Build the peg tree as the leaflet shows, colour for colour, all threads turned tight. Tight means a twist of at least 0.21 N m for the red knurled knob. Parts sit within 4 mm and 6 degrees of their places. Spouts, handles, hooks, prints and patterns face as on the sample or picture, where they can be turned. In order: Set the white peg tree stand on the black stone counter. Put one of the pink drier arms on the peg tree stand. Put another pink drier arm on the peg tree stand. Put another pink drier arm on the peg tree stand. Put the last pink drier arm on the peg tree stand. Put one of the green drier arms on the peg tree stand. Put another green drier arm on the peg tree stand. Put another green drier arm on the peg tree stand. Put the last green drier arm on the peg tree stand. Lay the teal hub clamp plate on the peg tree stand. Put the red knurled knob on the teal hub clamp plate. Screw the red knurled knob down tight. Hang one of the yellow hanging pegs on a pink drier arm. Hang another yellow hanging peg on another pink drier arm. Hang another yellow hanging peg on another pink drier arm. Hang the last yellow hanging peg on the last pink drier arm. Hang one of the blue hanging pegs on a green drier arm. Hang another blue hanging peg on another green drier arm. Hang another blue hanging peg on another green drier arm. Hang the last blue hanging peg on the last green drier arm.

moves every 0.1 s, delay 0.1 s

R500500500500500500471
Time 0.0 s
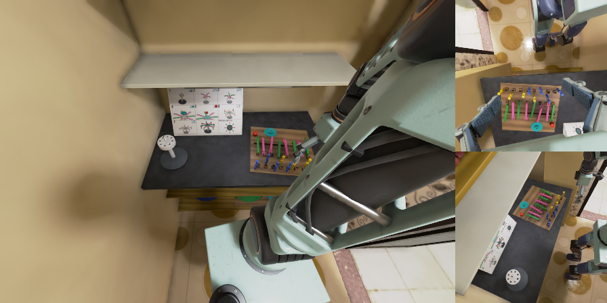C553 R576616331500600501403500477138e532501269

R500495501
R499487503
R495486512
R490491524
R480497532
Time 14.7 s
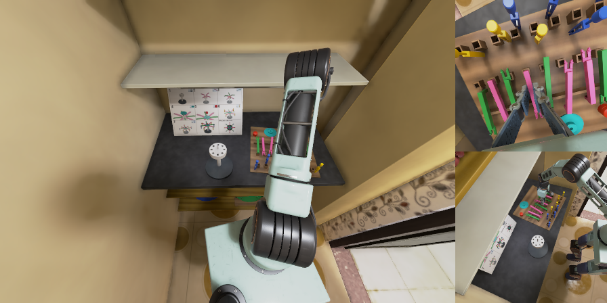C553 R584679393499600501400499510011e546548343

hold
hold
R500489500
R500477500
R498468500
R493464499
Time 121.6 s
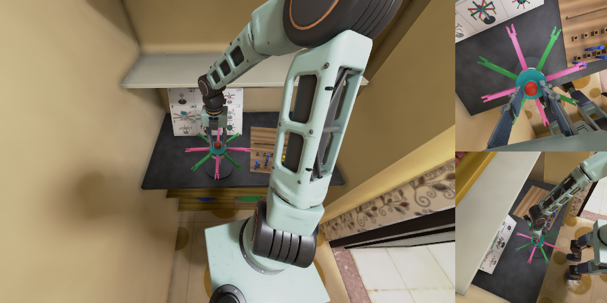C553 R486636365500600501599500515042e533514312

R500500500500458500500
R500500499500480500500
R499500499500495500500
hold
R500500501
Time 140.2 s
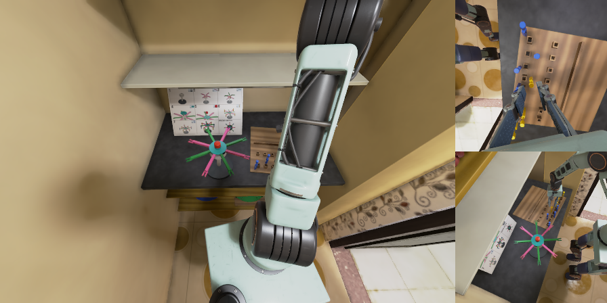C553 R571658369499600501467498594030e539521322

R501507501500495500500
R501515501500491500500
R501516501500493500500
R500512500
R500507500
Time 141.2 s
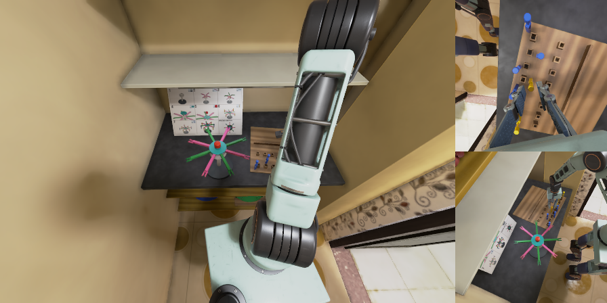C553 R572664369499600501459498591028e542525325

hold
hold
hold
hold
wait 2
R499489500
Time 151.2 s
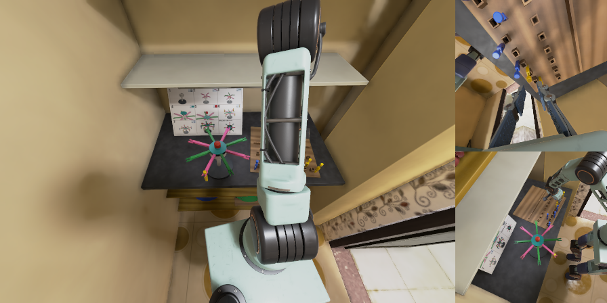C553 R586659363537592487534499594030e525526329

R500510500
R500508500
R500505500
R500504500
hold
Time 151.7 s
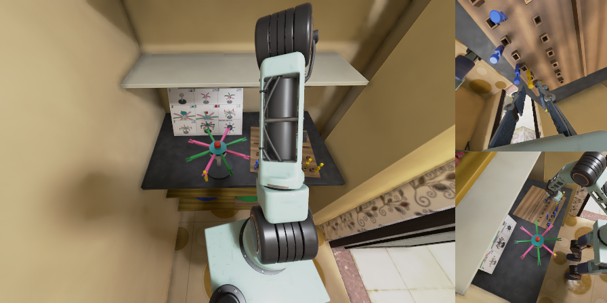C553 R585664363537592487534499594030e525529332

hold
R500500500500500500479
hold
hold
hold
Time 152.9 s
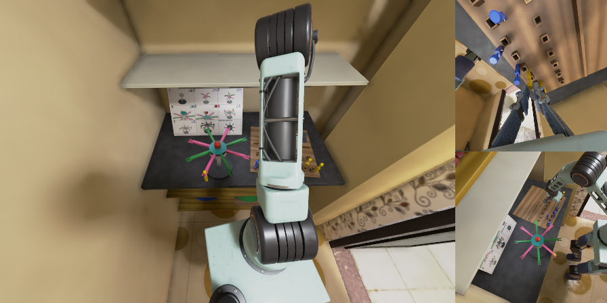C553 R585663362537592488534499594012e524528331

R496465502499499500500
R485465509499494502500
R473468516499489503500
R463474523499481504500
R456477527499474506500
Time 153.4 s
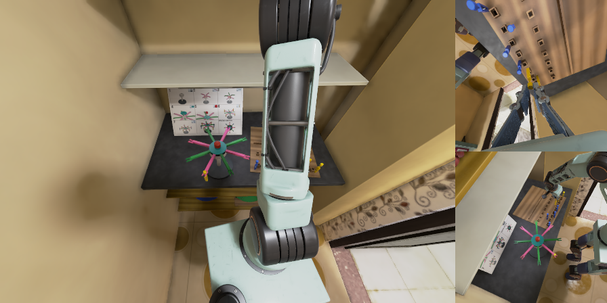C553 R577643367536593492522500598012e522516317

R452480529499470506500
R452483528500470505500
R450486529501469504500
R449489529502469503500
R448492528502469501500
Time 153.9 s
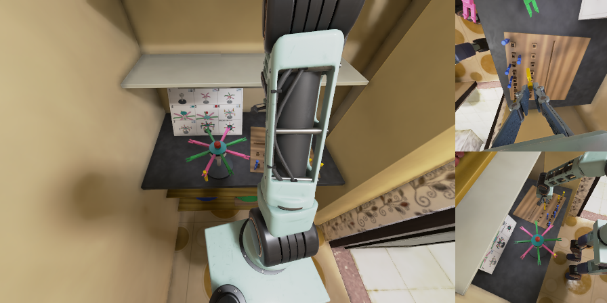C553 R553634381529595508472500596012e521512309

R448495526502470500500
R447498525503470499500e496500499
R447502524504470498500
R447506523504470497500
R446508523504471496500
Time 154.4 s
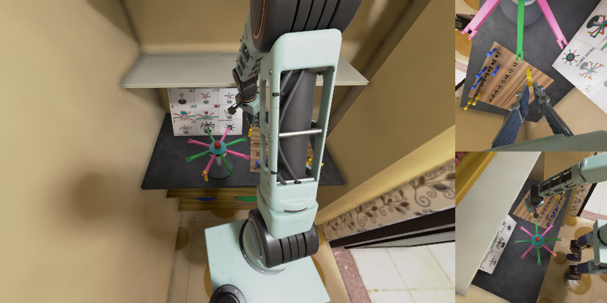C553 R525632395520594527424498565012e517511308

R452509520504478496500
R461510516503486498500
R476512510502493499500
R489513505
R497508501
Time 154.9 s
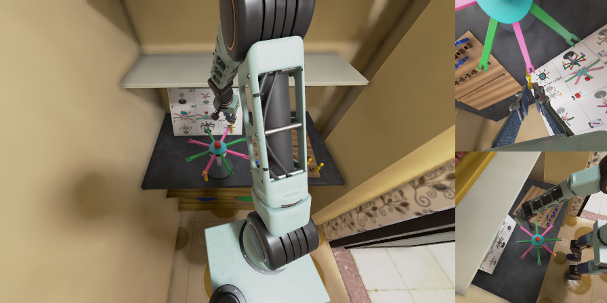C553 R501638404514591539406500534012e508517314

hold
R500500500
hold
hold
R498500497500499501500
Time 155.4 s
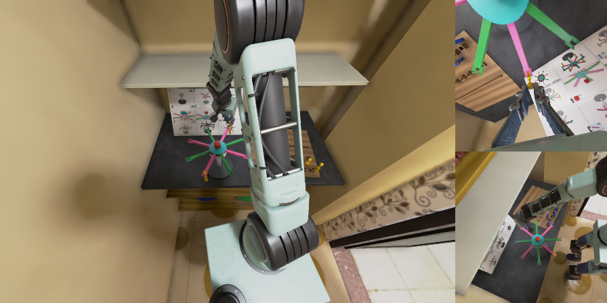C553 R500639404514591539406500534012e508517314

R495501494501498502500
R495501491
R496500489
R496500489
R496501490
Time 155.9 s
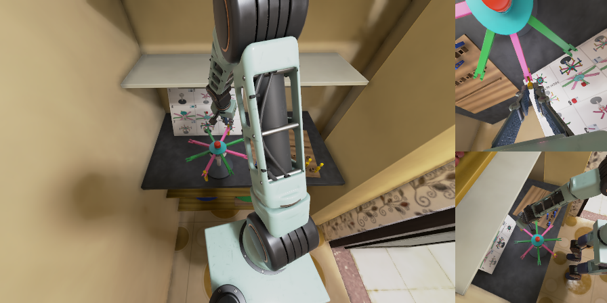C553 R498639400511591540405498532012e508515311

R497502493
R499503497
R500504499
R500504500
R500503500
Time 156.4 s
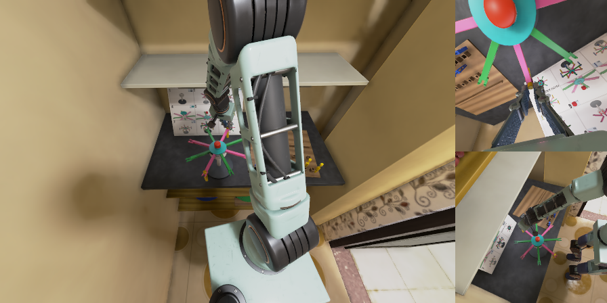C553 R497641398512591540405498532012e507515310

hold
hold
hold
R500500500500500500512
hold
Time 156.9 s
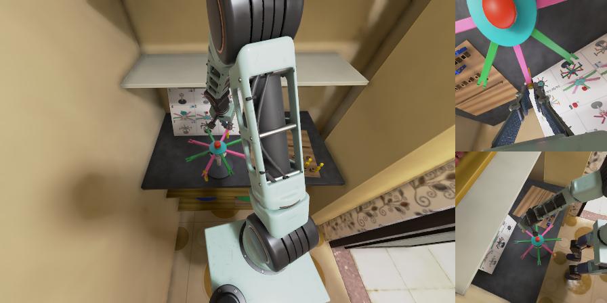C553 R497641398512591540405498532013e506515311

hold
hold
hold
hold
R500491500
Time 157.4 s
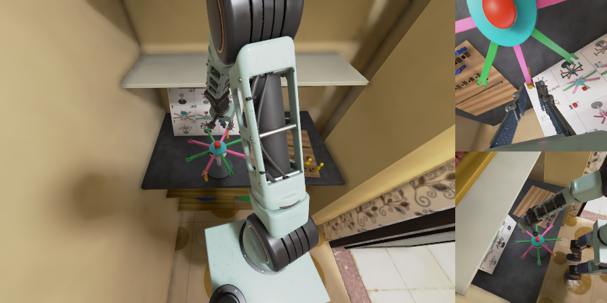C553 R497641398512591540405498532025e506515311

R502482499500499500505
R511480496
R523485491498499500500
R538489486497497500500
R549493482495495499500
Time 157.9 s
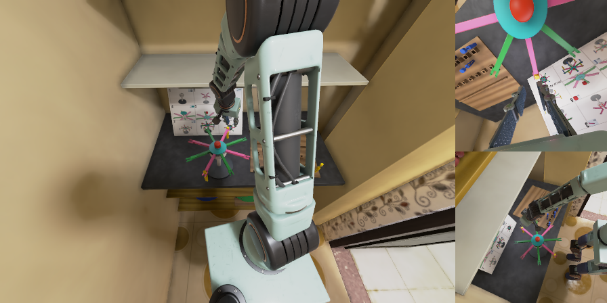C553 R504633395511592539405498530030e512511306

R555496480494493499500
R556498479493492500500
R557499479493492500500
R557500479493492499500
R557501479493492499500
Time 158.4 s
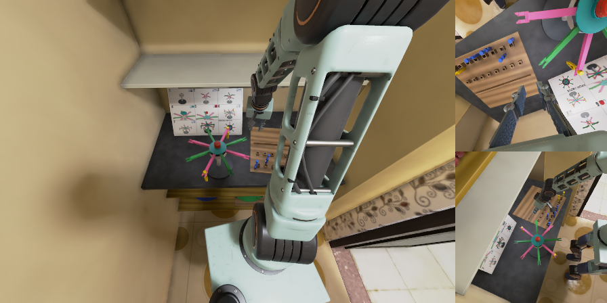C553 R535632385507595530401502517030e528507299

R556503480493492500500
R558504480493491500500
R557505480493491500500
R557507479493491500500
R556509480493491500500
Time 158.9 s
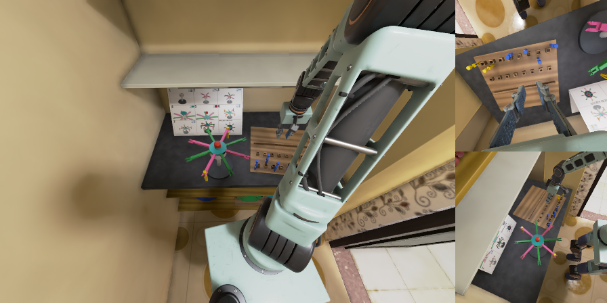C553 R566633374503598519400503501030e541508297

R556511480493492500500
R555513481494492500500
R556516481494491500500e535516508
R555519482494491500500e537519508
R553522482494492501500
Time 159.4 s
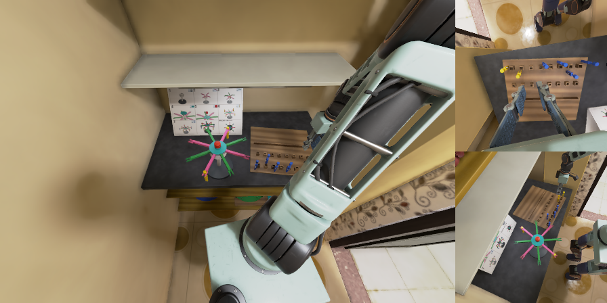C553 R597641364500600508401501484030e558514301

R548523484495493501500
R539525487497495500500
R526525491499497499500
R513523496499499499500
R504520499
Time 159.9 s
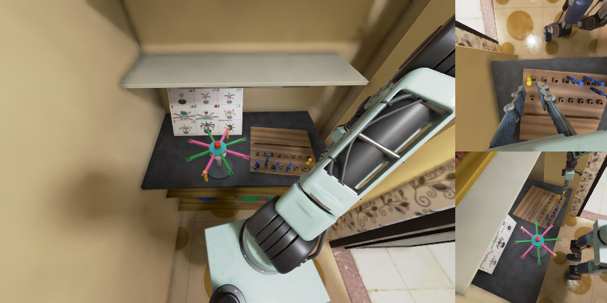C553 R617654357498600501403498475030e575526306

R500512501
R499504500
R499500500
hold
hold
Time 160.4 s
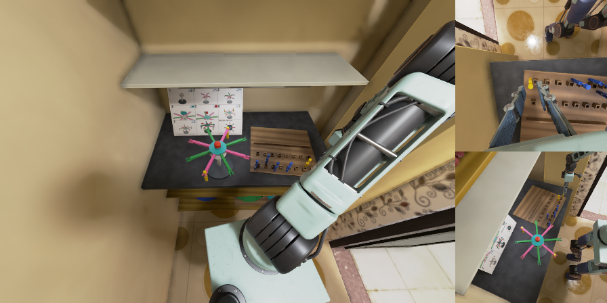C553 R618658357498600501403498475030e577529308

hold
R500505502501503499500
R501511503501506498500
R501513502500505499500
R500511501
R500507500
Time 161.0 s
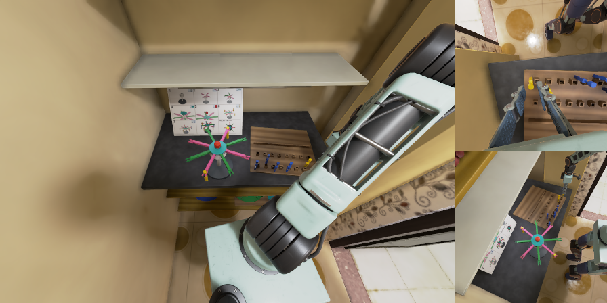C553 R618662358499600501402500481030e578531310

R500504500
hold
hold
R500500500500500500479
hold
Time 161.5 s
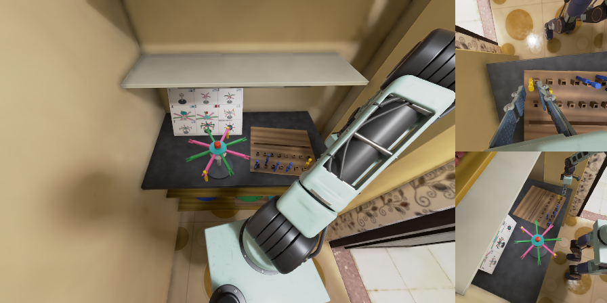C553 R618664358499600501402500481030e578532310

hold
hold
hold
hold
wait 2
R500490500
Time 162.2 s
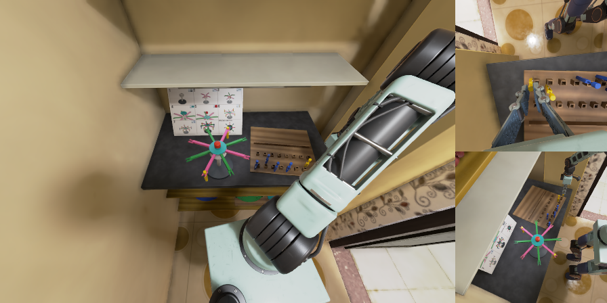C553 R618664358499600501402500481012e578532311

R500479500
R499470499
R497467499
R486469499500497500500
R471473498500493500500
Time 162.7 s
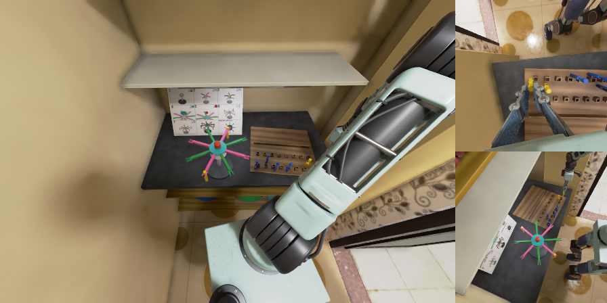C553 R617652358500600502402500481012e574526306

R456478497500487500500
R446482497500482501500
R441486497499480501500
R440488497499479501500
R440490496499479501500
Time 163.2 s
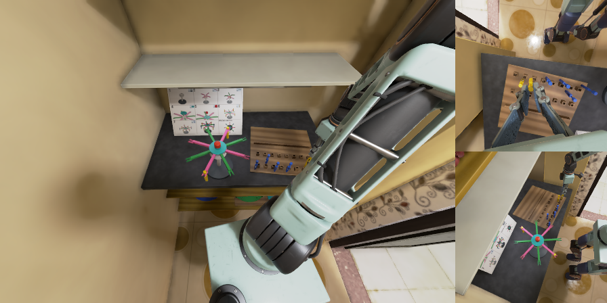C553 R593641356500600502410501456012e559513299

R439491496500479501500
R440492497500479501500
R440492497499479501500
R439493497499479501500
R439493496500479502500
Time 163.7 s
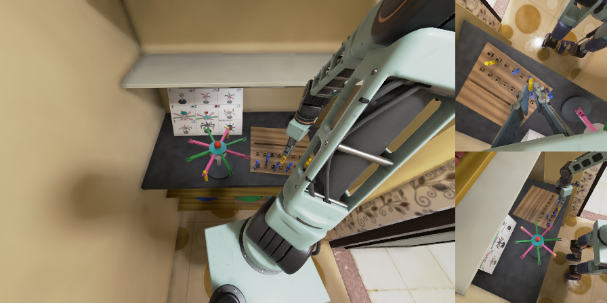C553 R561636354500600501434501425012e544506291

R440494496500479502500
R443496497500481501500
R455503498500487501500
R469511499500492501500
R485517500
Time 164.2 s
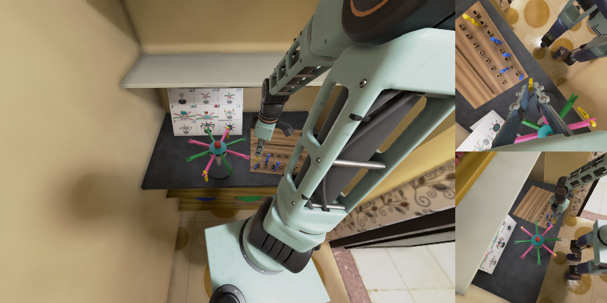C553 R529635351500600501465501406012e534504289

R495519500500499501500
R499512500
hold
R501500500
hold
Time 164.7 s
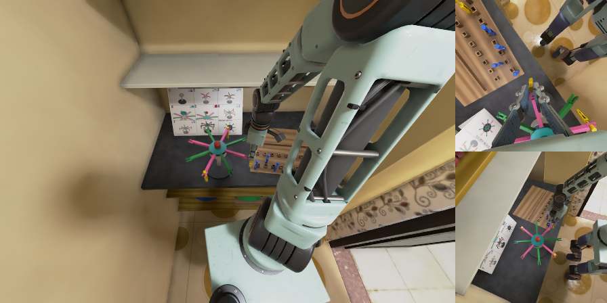C553 R526641351498600501467500406012e536505293

hold
hold
R497498502
R495497505500501499500
R492498506
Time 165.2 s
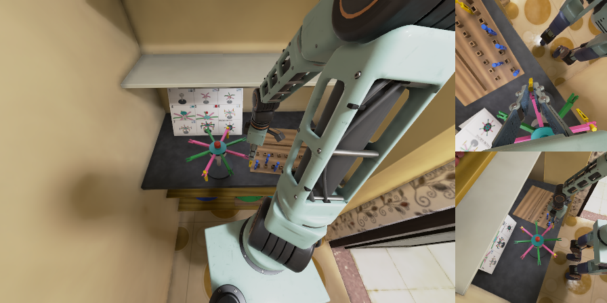C553 R525640352499600501467500406012e536505293

R489500505
R489501504e502502505
R490501503
R494502502
R496503501
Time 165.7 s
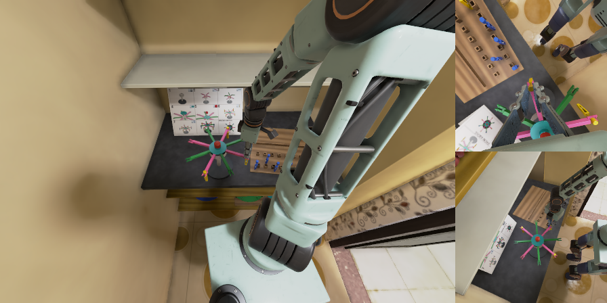C553 R520640354499600501466501406012e536506295

R499504501
R500504501
R500503500
hold
hold
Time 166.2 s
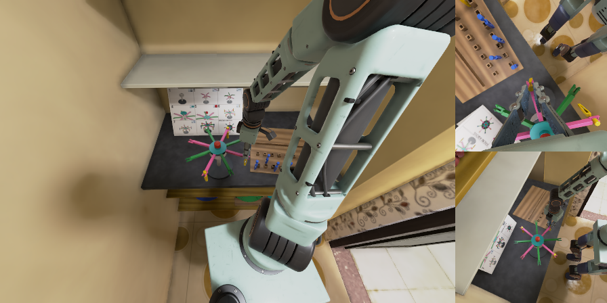C553 R520642354499600501466501406012e536507297

R500500500500500500512
hold
hold
hold
hold
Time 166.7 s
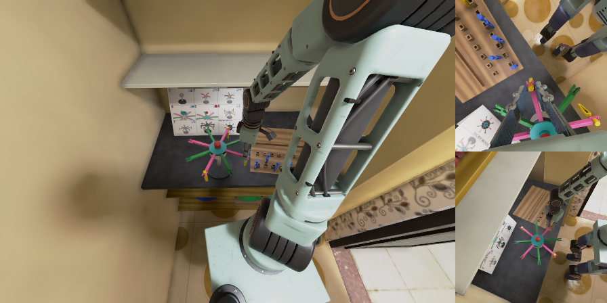C553 R520642354499600501466501406025e536507297

hold
R501491500
R503483500500500500505
R512482501
R526485503
R541489505
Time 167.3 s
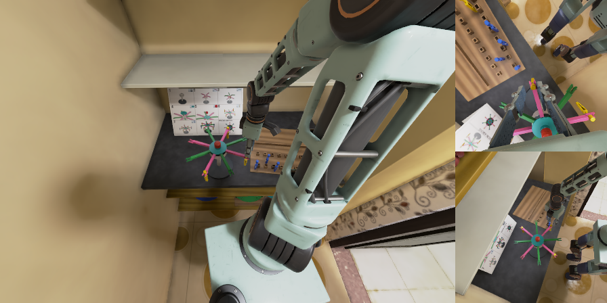C553 R524636355499600501466501406030e535505292

R551491506
R557494507
R558497507
R559501507499499499500
R558505507
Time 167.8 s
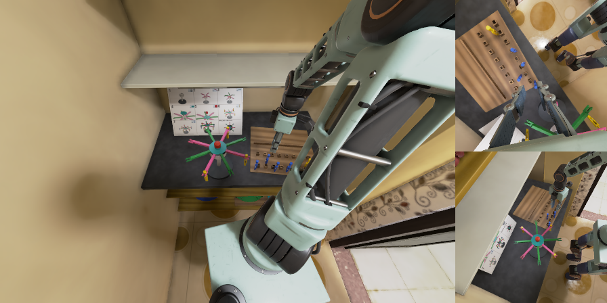C553 R552632359499600501466500406030e542506291

R558509506
R558512506
R557517507e534516513
R554521507
R554524506501499499500
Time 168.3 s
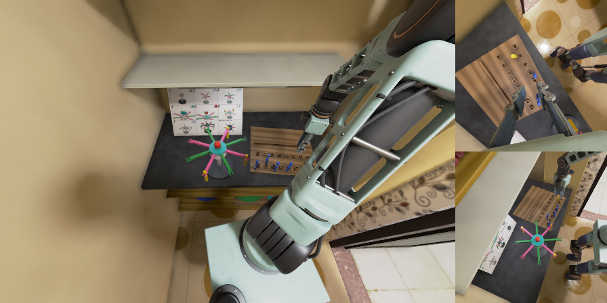C553 R587640363499600500467500406030e562515300

R550525506
R540526504
R526526504500500499500
R512523502
R503520501
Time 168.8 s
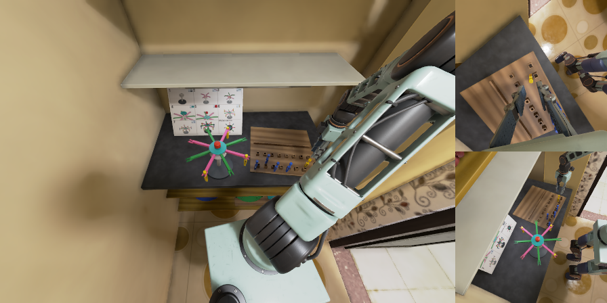C553 R605652365499600500468500405030e574525305

R499512501
hold
hold
hold
R500505499500501500500
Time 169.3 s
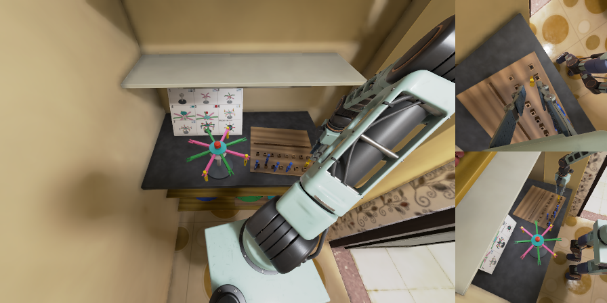C553 R605656366499600501468501405030e576528308

R499510498501503500500
R499513498
R499511499500501500500
R500509500
R500508500
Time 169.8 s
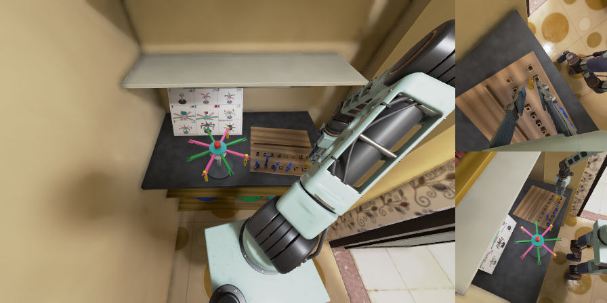C553 R605662365499600501465501406030e577530309

R500506500
R500503500
R500501500
R500500500500500500479
hold
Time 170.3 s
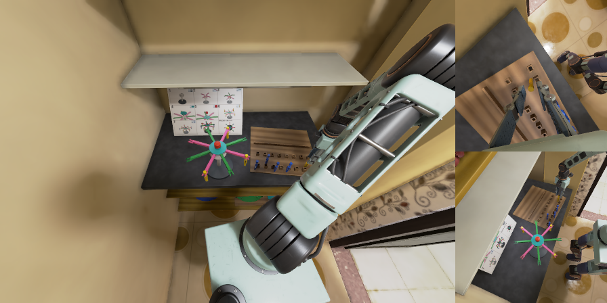C553 R605664365499600501465501406030e578531310

hold
hold
hold
hold
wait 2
R500490500
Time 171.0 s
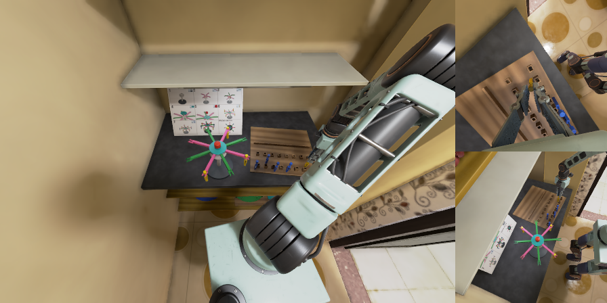C553 R605664365499600501465501406012e578531310

R500479500
R499470500
R495466501
R483465502
R468468503
